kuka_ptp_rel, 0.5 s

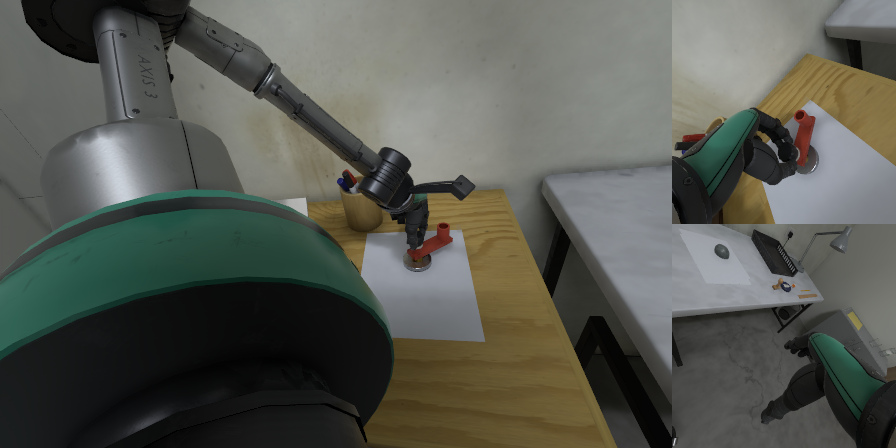R joints 52 121 -19 133 105 -58 33, 409 -331 265, 0 0 -100, 100 0 0, 96, tips 15 -12 123, 21 106 124, 4 106 125, -13 107 122, -28 104 102. L joints 12 133 -39 130 46 -34 114, 389 491 50, 0 0 -100, -71 -70 0, 22, tips 15 -23 124, 24 -61 125, 6 -60 125, -10 -40 65, -21 -39 59. Torso joints 173. Base. Head 67 32. Camera 130 82 462, 20 78 -59, 90 -39 -20

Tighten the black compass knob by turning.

R: PTP_REL {A1 -0.03, A2 -0.01, A3 0.08, A4 -0.02, A5 0.01, A6 -0.04, A7 0.01}
L: PTP_REL {A1 2.12, A2 -1.95, A3 -9.41, A4 -13.19, A5 -23.74, A6 44.07, A7 -25.20}
L: GRIP(6.2)
L: SET_thumb({thumb_x 1.5, thumb_y -7.6, thumb_z -3.2})
L: SET_index({index_x -1.5, index_y 5.1, index_z -1.9})
L: SET_middle({middle_x -0.6, middle_y 4.1, middle_z -2.0})
L: SET_ring({ring_x 0.1, ring_y 0.1, ring_z -4.0})
L: SET_little({little_x 0.6, little_y 0.0, little_z -2.4})
